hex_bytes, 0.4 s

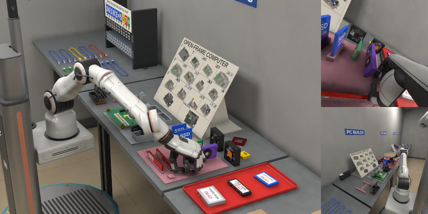R 110 1084 1705, 8 100 1, 99 -8 11, 9, tips 25 45 154, 25 89 157, 8 62 105, -14 57 94, -30 55 85. Base. Camera 1888, 0 42 91, 100 0 0

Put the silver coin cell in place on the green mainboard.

80280B7E5800800800F3F7FD8288088097DD80B800800800800800800800800800800800800
